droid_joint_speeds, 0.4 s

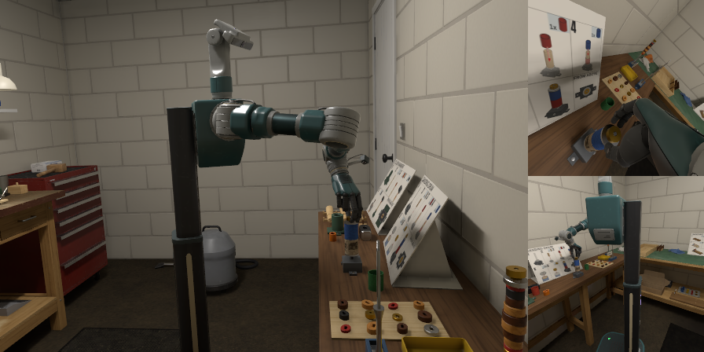R joints 85 46 -107 118 68 -109 166, 422 -210 177, 0 1 -100, -2 -100 -1, 36, tips 16 24 124, 23 74 125, 6 75 125, -10 40 65, -21 39 59. Torso joints 799. Base. Camera -111 -1448 515, 20 97 -14, 98 -21 -5

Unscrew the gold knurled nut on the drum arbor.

[0.02, -0.01, -0.03, -0.01, 0.01, 0.02, 0.01, 0.71, 0.000, 0.013, 0.000, -0.002, -0.018, 0.000, 0.000, -0.016, 0.000, 0.000, 0.000, 0.000, -0.003, 0.000, 0.000, -0.001, 0.000, 0.000, 0.000]
